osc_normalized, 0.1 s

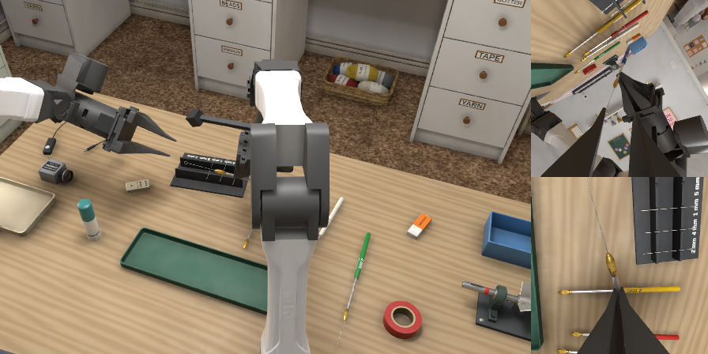R 439 -126 909, 10 14 -99, 98 16 12, 3. L 447 13 937, -4 -96 -28, 69 -23 69, 28. Camera -261 -332 1642, 68 15 -71, 23 -97 2

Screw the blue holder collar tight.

[0.013, -0.106, -0.010, -0.030, -0.041, 0.155, 1.00, 0.066, 0.005, -0.015, 0.058, 0.249, 0.109, 0.27]
